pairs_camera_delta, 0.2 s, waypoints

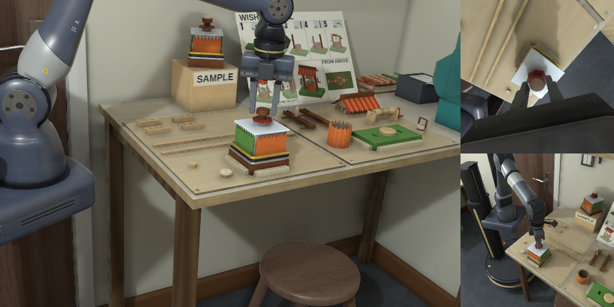R 73 -99 1200, -7 92 39, 99 12 -11, 36. Base. Camera 507, 7 -92 -39

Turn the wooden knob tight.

position x=+0 y=+0 z=+0 rotation rx=+1.9 ry=-24.9 rz=-10.5
